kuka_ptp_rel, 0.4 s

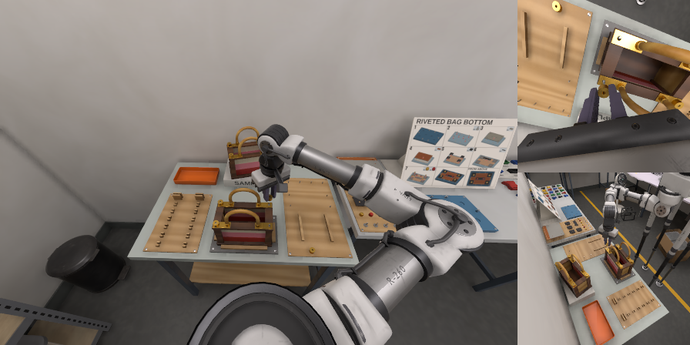R joints 65 91 -82 124 -85 96 -152, 637 -20 180, 0 0 -100, -52 85 0, 18. Torso joints 676. Base. Camera 252 3 665, 72 3 -70, 4 -100 0

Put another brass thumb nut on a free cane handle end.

PTP_REL {A1 0.10, A2 -0.62, A3 -1.23, A4 0.22, A5 -1.19, A6 -0.68, A7 -0.02}
GRIP(0.0)
